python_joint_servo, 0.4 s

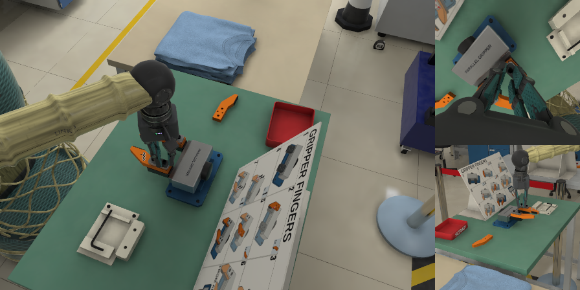R joints 118 25 71 90 -65 -84 -62, 776 -11 101, -1 0 -100, -85 -53 1, 16. Torso joints 455. Camera 1060 -401 787, -21 55 -81, 92 38 2
arm.servo_j([2.053, 0.431, 1.237, 1.570, -1.127, -1.468, -1.090])
arm.gripper.move(0.016)
torso.move(0.455)

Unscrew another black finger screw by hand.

arm.servo_j([2.106, 0.397, 1.153, 1.539, -1.064, -1.420, -0.432])
torso.move(0.456)
